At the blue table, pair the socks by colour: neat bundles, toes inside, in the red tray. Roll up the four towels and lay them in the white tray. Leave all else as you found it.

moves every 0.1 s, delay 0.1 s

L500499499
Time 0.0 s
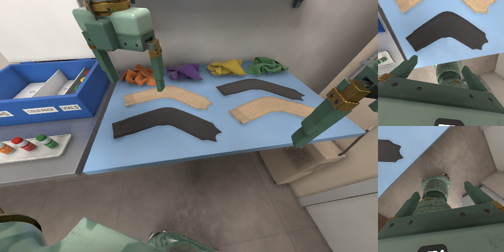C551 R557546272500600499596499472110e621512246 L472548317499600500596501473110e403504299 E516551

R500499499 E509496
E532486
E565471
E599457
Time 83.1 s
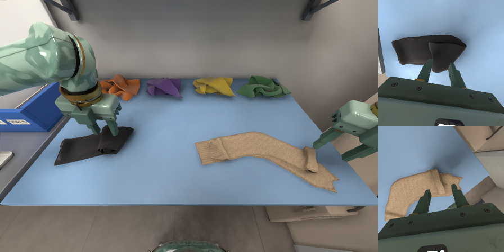C550 R593579290500600500582500443050e640539238 L440582309482598499598518504040e385537279 E500550

hold
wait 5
L500500499
hold
L500500499
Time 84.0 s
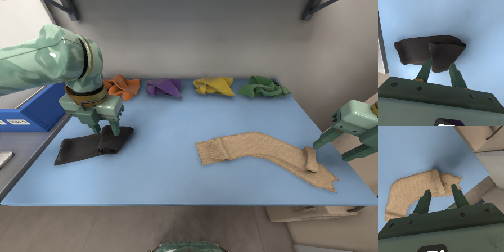C550 R593579290500600500582500443050e640539238 L440582309479598500598521502043e386536280 E500550

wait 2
L484500495500496496500
L468501491501491492497
L460502488502489490500
L460502489502489491500
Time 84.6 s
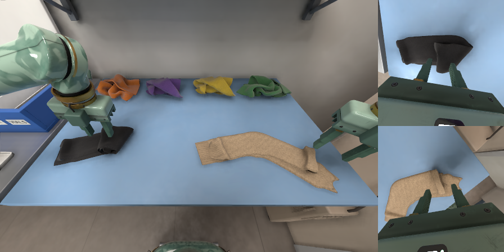C550 R593579290500600500582500443050e640539237 L434583307485599499598515509040e380538272 E500550

L461502490501489491500
L462503490501490491500
L466508491502494491500
L470514491502498492500
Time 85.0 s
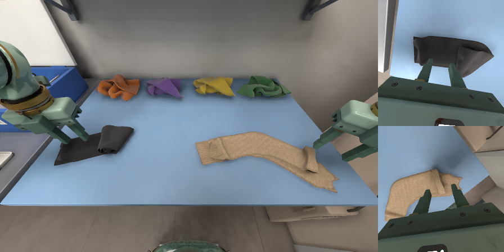C550 R593579290500600500582500443050e640539237 L417584302499600500597501524040e368542251 E500550

L473517491502500493500
L475516492502500494500
L484510495
L494503498
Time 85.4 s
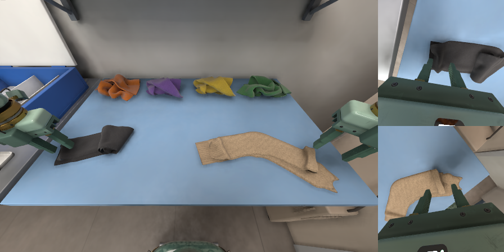C550 R593579290500600500582500443050e640539238 L405590298510599502596490526040e365542235 E500550

hold
hold
hold
L500502500
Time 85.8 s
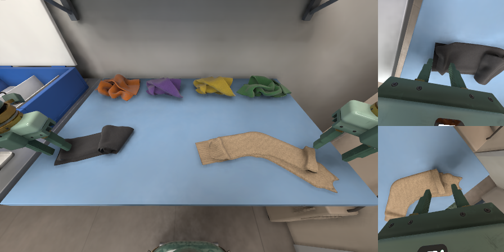C550 R593579290500600500582500443050e640539238 L404591298510599503596489526040e364542233 E500550

L500504500
L500505499
L500505499
L500506500500499499500
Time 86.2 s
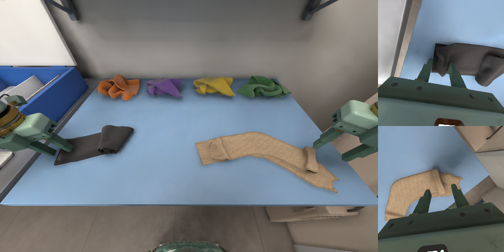C550 R593579290500600500582500443050e640539238 L404593298510599503596490526040e364542233 E500550

L500506500
L499506499
L500505499501500500500
L500505500
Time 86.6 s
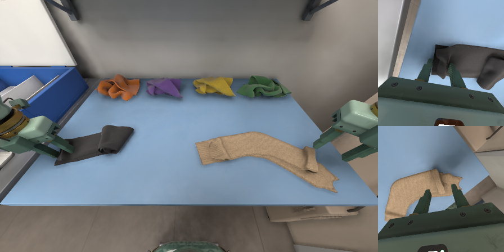C550 R593579290500600500582500443050e640539238 L404596298511599503596489527040e364542233 E500550

L500500500
hold
L500500500
hold
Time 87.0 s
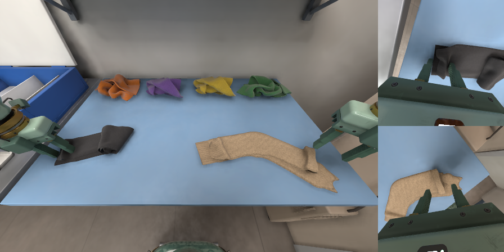C550 R593579290500600500582500443050e640539238 L404595298511599503596489526040e364542232 E500550

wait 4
L501501500500500500495
L502501500500500499500
L503501500500500498489
L503501500501500498500
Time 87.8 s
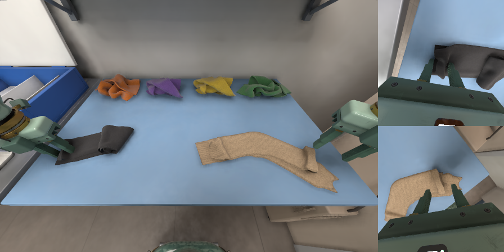C550 R593579290500600500582500443050e640539238 L404596298512599503596488526029e364542233 E500550

L504500500501500498494
L504500500501500497500
L503501501501500496495
L503501501501500496500
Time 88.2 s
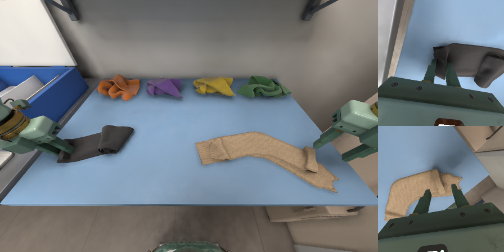C550 R593579290500600500582500443050e640539238 L406596298515599505595484526018e364542232 E500550

L503500501501500495494
L503500501501500494500
L503500500502500493496
L503500500503500492500
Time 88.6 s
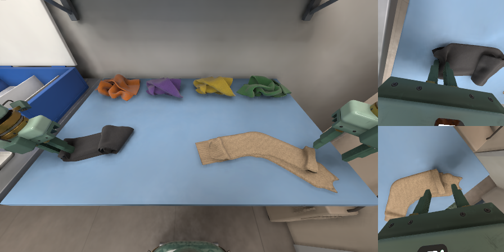C550 R593579290500600500582500443050e640539238 L407596299523597506594476526008e364542231 E500550

L503500501503500492500
hold
L501501500500500498500
L501501500
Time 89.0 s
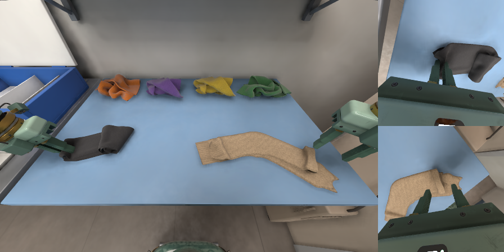C550 R593579290500600500582500443050e640539238 L408596299531595509591468525009e364541228 E500550

hold
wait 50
L502498500
L506487501499501505500
L511475503498501509495
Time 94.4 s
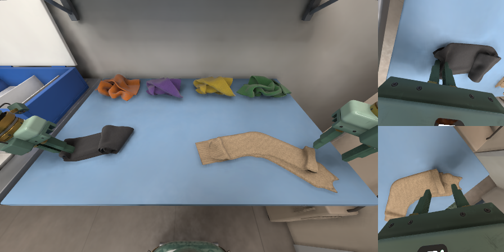C550 R593579290500600500582500443050e640539238 L408596299531595508591467526008e364541228 E500550

L515473504497501511500
L516478504497501512500
L515481504497500512500
L516482504497500512500
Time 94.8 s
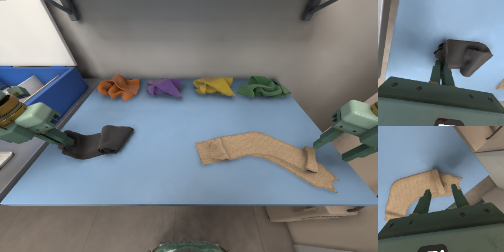C550 R593579290500600500582500443050e640539238 L412587301519598505595480525006e365542238 E500550

L520485505496500513500
L523488506495500515500
L524489507495500516500
L524490508496500517500e527475547
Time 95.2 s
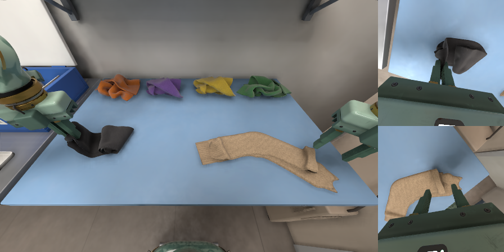C550 R593579290500600500582500443050e640539238 L421579303498600499597502526006e371541257 E500550

L524495507496500517500e530468542
L524501507496500516500e534468538
L524504507496500515500e539467535
L524504506496500515500e542466531
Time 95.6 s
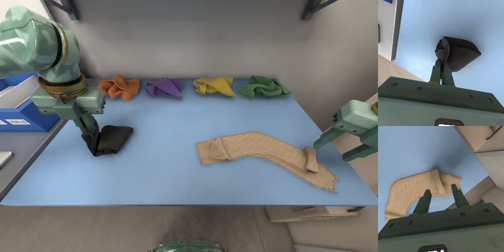C550 R593579290500600500582500443050e640539238 L432577307474596493593527525006e383529275 E500550

L520507505497500514500e541473526
L517509505497500512500e539481522
L515512504497500511500e537489520
L515512504497500511500e536493518
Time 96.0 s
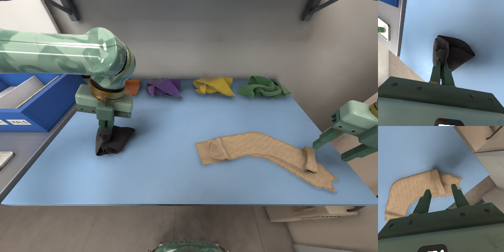C550 R593579290500600500582500443050e640539238 L440581310454588488585547523005e401518287 E500550

L514513503498500510500
L512513502498500508500
L507509501499500505500
hold
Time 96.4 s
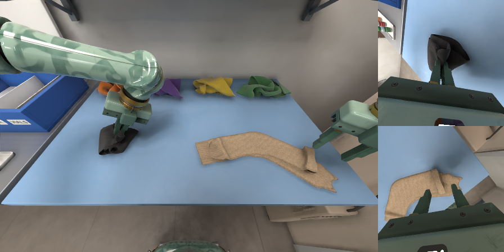C550 R593579290500600500582500443050e640539238 L446586311442580484577560520005e415517295 E500550

hold
hold
L503502499
L505503499500500500510
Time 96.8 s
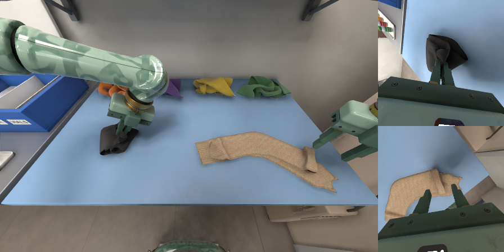C550 R593579290500600500582500443050e640539238 L447587312441579484576561520005e417517295 E500550

L502501499
L498497498500500500510
L495495498
L496495499
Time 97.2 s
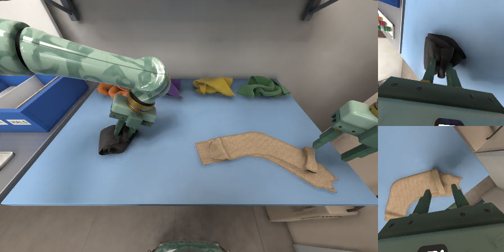C550 R593579290500600500582500443050e640539238 L448588311441579484576562520026e418517295 E500550

L502491500
L507486501
L510483502
L510484502500500499515
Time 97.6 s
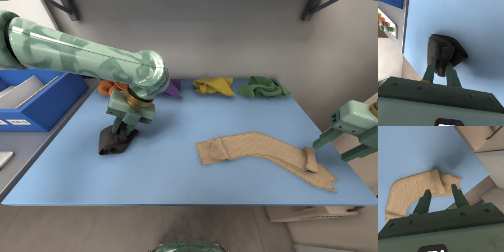C550 R593579290500600500582500443050e640539238 L448584311441579484576561520026e419514294 E500550

L506489501502500494500
L501495499503500488526e475508494
L497498499504500485500
L497498499504500485514
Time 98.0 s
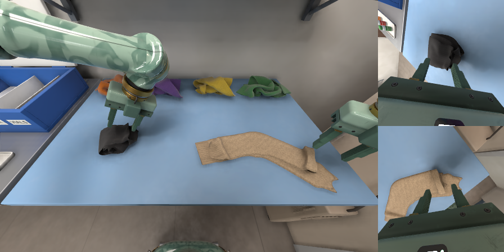C550 R593579290500600500582500443050e640539238 L451579312448584486581554522056e415512293 E500550

L498497499504500485500
L498497499504500485512
L494498498504503485500
L490499497503506485512
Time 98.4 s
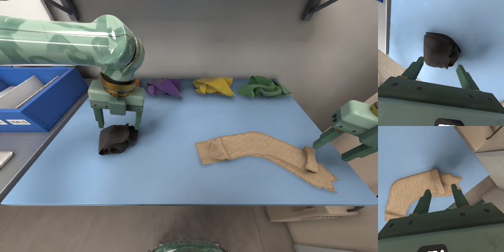C550 R593579290500600500582500443050e640539238 L450578312465593491590536524081e402518288 E500550

L488499497502508486500
L489499497502508486512
L489498497503508486500
L490498496502507487500
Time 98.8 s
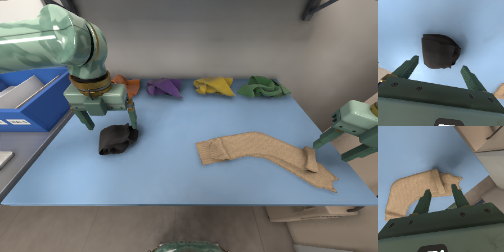C550 R593579290500600500582500443050e640539238 L446578311488599498598512515105e388526279 E500550

L493499497501505492500
hold
hold
hold
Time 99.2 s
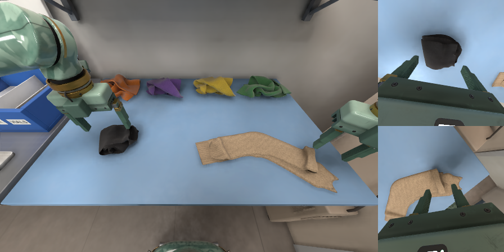C550 R593579290500600500582500443050e641539238 L443578310500600500600500508105e381531273 E500550

R498506500500496500497
R496513500500493500500
R496516500500491500500
R496516500500492500500
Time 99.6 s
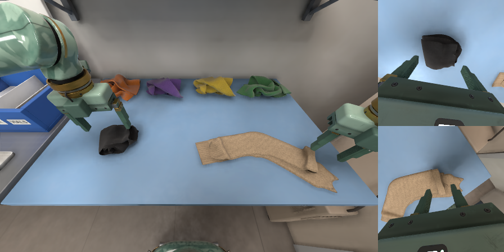C550 R592582290500600500585500447047e640539238 L443578310500600500600500508105e381531273 E500550

R498517500500495500500
R499518500
R500519500
R500518499
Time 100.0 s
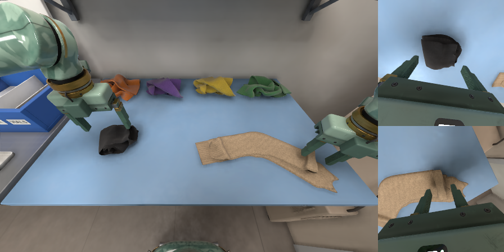C550 R591589290500600500589500454047e640541238 L443578310500600500600500509105e381531273 E500550

R500510499
R500503499
hold
R500500500500500500487
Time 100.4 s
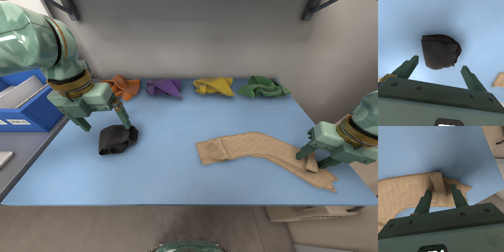C550 R591594290500600500589500454047e641542238 L443578310500600500600500509105e381531273 E500550

hold
hold
R500499499
R500499499500500500489
hold
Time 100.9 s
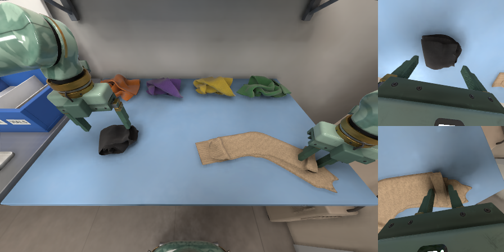C550 R591594290500600500589500454034e640542238 L443578310500600500600500509105e381531273 E500550

R500499500500500500490
R500499500501500500490
R500499500501500500497
R500500499
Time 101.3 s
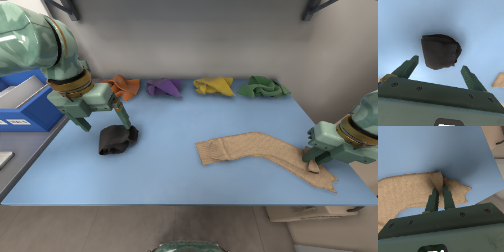C550 R591594290500600500589500454013e641541237 L443578310500600500600500509105e381531273 E500550

R500500499500500500495
R500500499500500500495
hold
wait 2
R500499500500500500490
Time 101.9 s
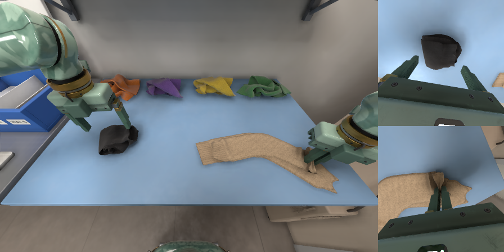C550 R591594290500600500589500454005e641542237 L443578310500600500600500509105e381531273 E500550

hold
hold
hold
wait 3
R499492499
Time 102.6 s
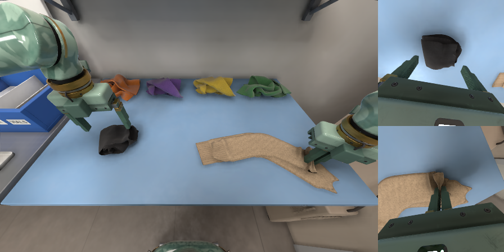C550 R591594290500600500589500454005e641542237 L443578310500600500600500509105e381531273 E500550

R498484500
R497480500499501500500
R497482499499502500500
R496489495499505500500
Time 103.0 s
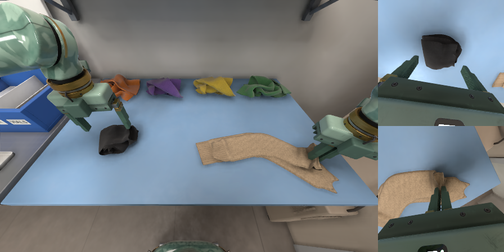C550 R591588290500600500588500453005e640541238 L443578310500600500600500509105e381531273 E500550

R494498489500509500500
R493502487500512500500
R494503488500511501500
R497505491500507501500
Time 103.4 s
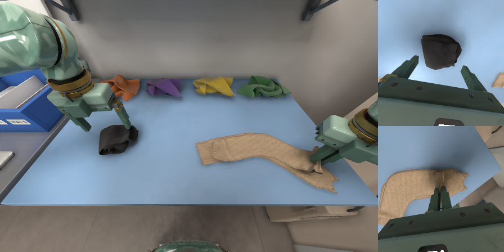C550 R588587286500600500581500442005e640540238 L443578310500600500600500509105e381531273 E500550

R500508494
R502510497500501500500
R503510497500501500500
R503509497500501500500
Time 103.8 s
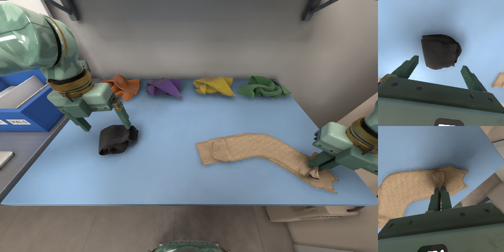C550 R588590284500600500578500438005e641541235 L443578310500600500600500509105e381531273 E500550

R503509497
R502506498
hold
hold
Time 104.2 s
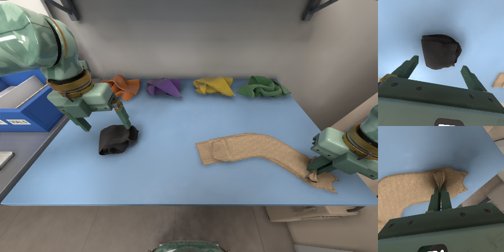C550 R589594283500600499578500437005e641542233 L443578310500600500600500509105e381531273 E500550

R502499498501501500517
R504499498501500501534
R504499497
R504499497501500501518
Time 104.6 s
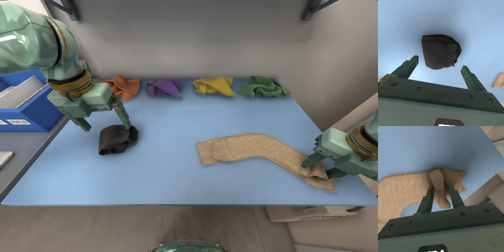C550 R590593283499600500578501437039e641542232 L443578310500600500600500509105e381531273 E500550

R504499497
R504499497501500501500
R503501498
R502504499
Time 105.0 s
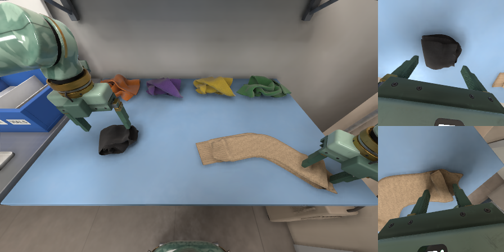C550 R592593282497600502578503437057e641541228 L443578310500600500600500509105e381531273 E500550

R501505500501500500500
R500504499
R500502499
hold
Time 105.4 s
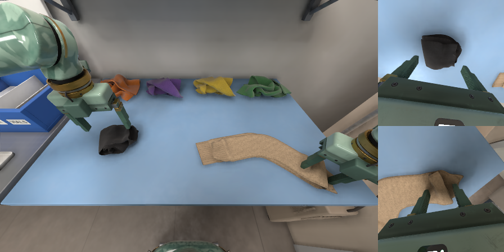C550 R592595282497600503578504437057e641542226 L443578310500600500600500509105e381531273 E500550

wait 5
R500501499
R500502499
R500502500
R500502500
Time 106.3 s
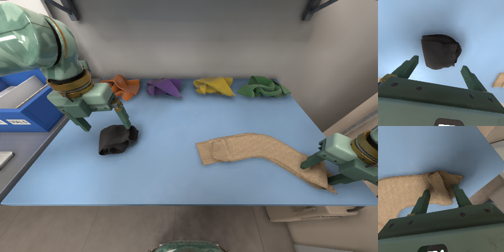C550 R592596282497600503578504437057e641542226 L443578310500600500600500509105e381531273 E500550

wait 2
R500502500
R499502500500500501492
R498502501
R498501502500500500492
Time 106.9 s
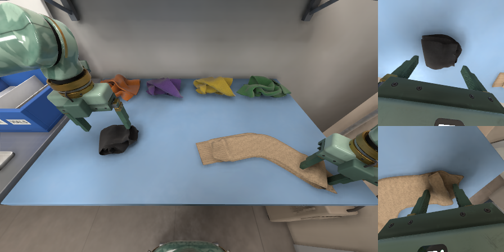C550 R592596282497600502578504437049e642542227 L443578310500600500600500509105e381531273 E500550

R497501502 L500499500
R497501502501500500490
R497502502
R497502502500499500493
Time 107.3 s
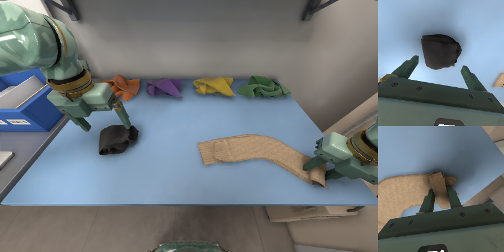C550 R591596283497600503578504437031e641542228 L443578310500600500600500509105e381531273 E500550

R497501502
R498501502500500500492
R497502502
R497502502500500500493
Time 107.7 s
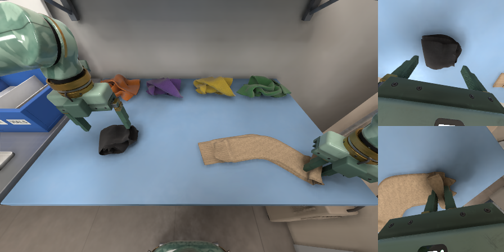C550 R590596284497600503578504438016e641542230 L443578310500600500600500509105e381531273 E500550

R497502502
R498502502
R497501502
R497502502
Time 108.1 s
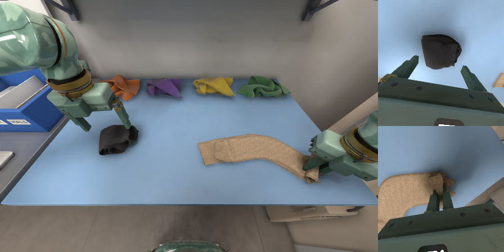C550 R589596284497600503578504438009e641542232 L443578310500600500600500509105e381531273 E500550

hold
hold
hold
R500501500
hold
R500502500
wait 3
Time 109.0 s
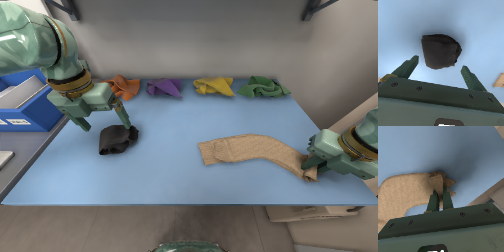C550 R588596285497600503578504438009e641542233 L443578310500600500600500509105e381531273 E500550

R499501500
R497497502498500498500
R494493505495500495500
R493490506494500493500
R493489506494499493500
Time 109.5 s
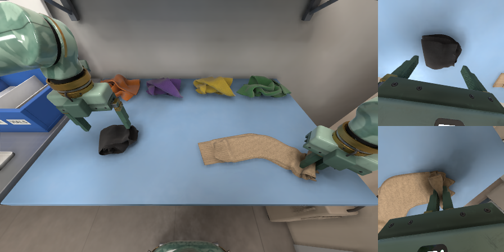C550 R587594286502600498578497438009e640542238 L443578310500600500600500509105e381531273 E500550

R493490505494499492500
R494492504493500490500
R494493504492500489500
R494492504491500489500
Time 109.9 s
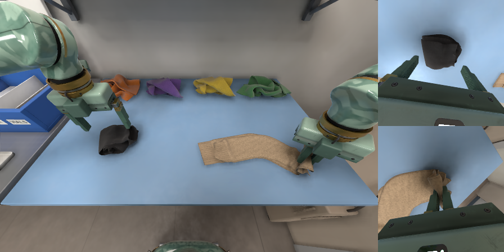C550 R584590288515598489577481439009e637541253 L443578310500600500600500509105e381531273 E500550

R494492504491500490500
R494493504492500490500
R494496504492500489500e479483530
R493499504492500488500e478481529
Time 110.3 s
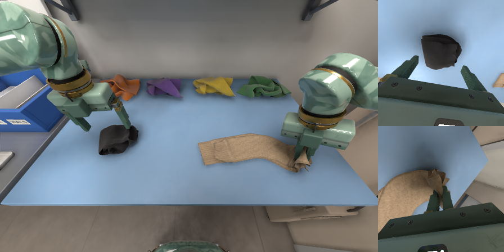C550 R582587290529593477573462443009e630537267 L443578310500600500600500509105e381531273 E500550

R493501505491500489500e477482527
R493501505491500489500e475484526
R493500505492500489500e472483525
R493500504492500490500e472483522
